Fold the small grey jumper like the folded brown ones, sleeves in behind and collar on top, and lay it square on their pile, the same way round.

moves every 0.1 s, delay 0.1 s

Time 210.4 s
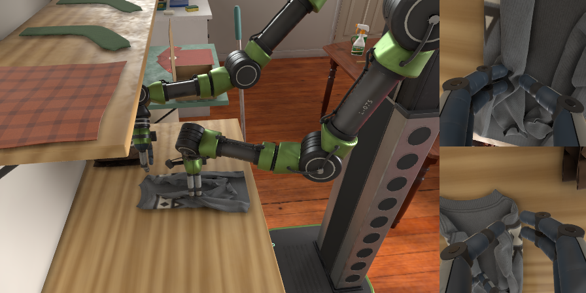C537 R435675456500600499490501600018t500482645i512517647m488517647e517606494 L477685434502598482490518598018t500519645i512483646m488485646e562625406

L501495500501500500500t500498500i500501500
L501494500
L501489499502500500500i500501500
L502486500502500500500
L502482500504500500500
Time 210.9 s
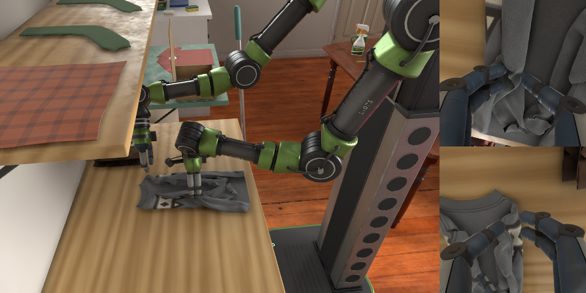C537 R435675456500600499490501600018t500482645i512517647m488517647e517606494 L477683434502599483490517598021t500520645i512482646m488482647e562625405

L503482500504500500500
L504484499505500500500
L506487497505500501500
L512489494506499501500
L520490489507499501500
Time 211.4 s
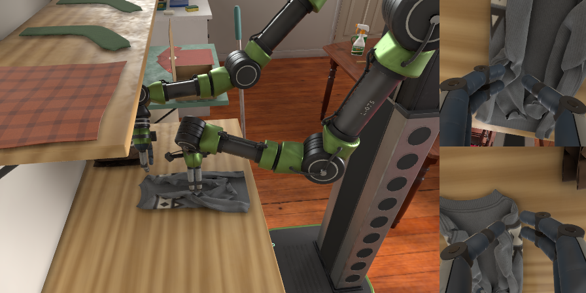C537 R435675456500600499490501600018t500482645i512517647m488517647e517606494 L478676434501599490490511599020t500520645i512482647m488482647e564626404

L528491485508498500500
L533493482508498500500
L535495481508498501500
L535496482507498501500
L533498484506498501500
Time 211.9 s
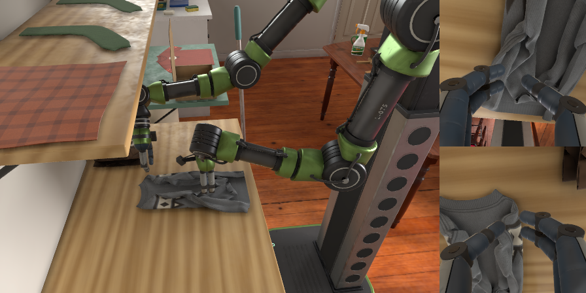C537 R435675456500600499490501600018t500482645i512517647m488517647e517606494 L489673428500600501488499599020t500520645i512482647m488482647e576628400

L530500487505498500500
L528503489505498500500
L527505489504498500500
L527507490504498500500
L526509490503498500500
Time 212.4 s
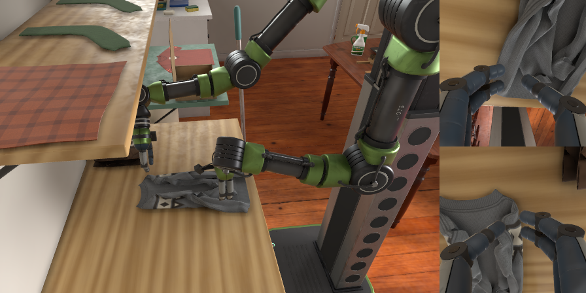C537 R435675456500600499490501600018t500482645i512517647m488517647e517606494 L501673423499600509485491598020t500520645i512482647m488482647e591629399

L526511491503498500500
L524511492502498500500
L517508494
L509504498501499500500
hold
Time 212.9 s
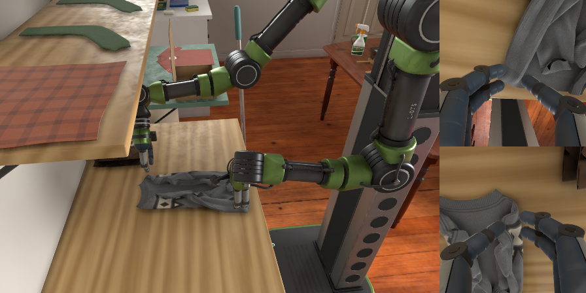C537 R435675456499600499490501600018t500482645i512517647m488517647e517606494 L512677419498599513482487597020t500520645i512482647m488482647e602628399

hold
hold
L501503500500501500500
L501506501501502500500
L501509502502502500500
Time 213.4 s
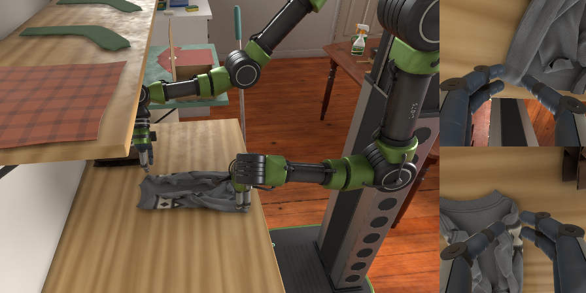C537 R435675456499600499490501600018t500482645i512517647m488517647e517606494 L512678419499599514482486597020t500520645i512482647m488482647e602628400

L500510503502502501500
L500511503503503501500
L500511503503503501500
L500511502503503501500
L501511502502503501500
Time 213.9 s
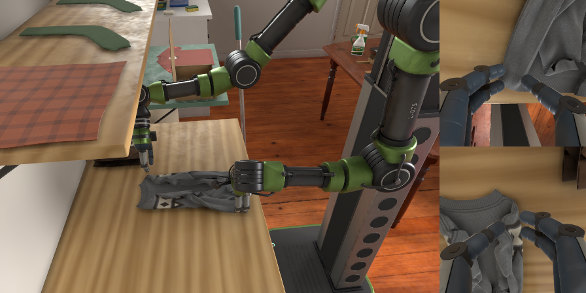C537 R435675456499600499490501600018t500482645i512517647m488517647e517606494 L512683420498598517486483597020t500520645i512482647m488482647e602629400

L501511503502503501500
L501509503502503501500
L500506502
hold
hold
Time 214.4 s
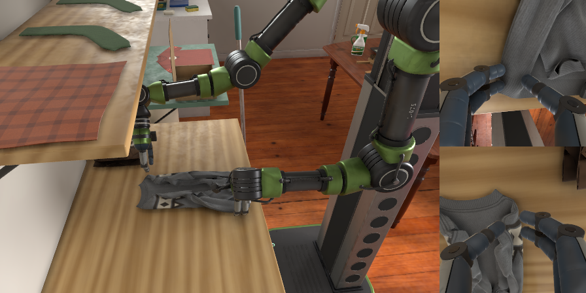C537 R435675456499600499490501600018t500482645i512517647m488517647e517606494 L512687421498598520490479597020t500520645i512482647m488482647e601629400

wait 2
L501501500
hold
L501502501
L501502501
hold
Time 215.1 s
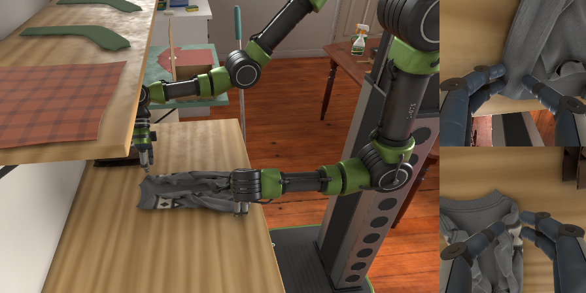C537 R435675456499600499490501600018t500482645i512517647m488517647e517606494 L512688421498598521490479597020t500520645i512482647m488482647e600629400

hold
Lt500496500i500504500m500504500
L501502501t500495500i500505500m500505500
L501502502i500505500
Lt500495500i500505500m500504500
L501501502t500495500i500504500m500504500
